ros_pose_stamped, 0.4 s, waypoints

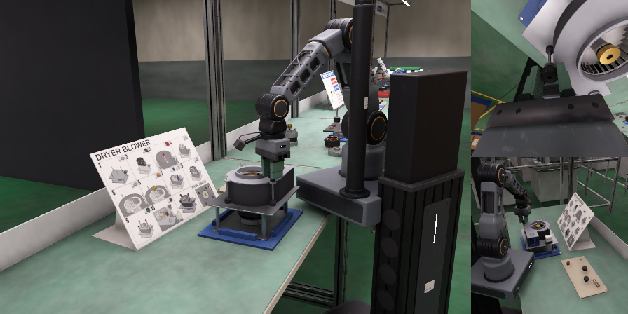R 37 399 194, 0 0 -100, 100 0 0, 27. Base. Camera -865 1072 550, 82 -50 -26, -53 -85 -3
pose: {position: {x: 0.0370, y: 0.3993, z: 0.1939}, orientation: {x: -0.706, y: -0.708, z: -0.001, w: 0.001}}
gripper: {position: 0.0268}
base: {forward: 0.0000, left: 0.0000, turn_left: 0.000}

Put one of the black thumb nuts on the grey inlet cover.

pose: {position: {x: 0.0367, y: 0.3980, z: 0.1928}, orientation: {x: -0.953, y: -0.302, z: 0.003, w: 0.004}}
gripper: {position: 0.0000}
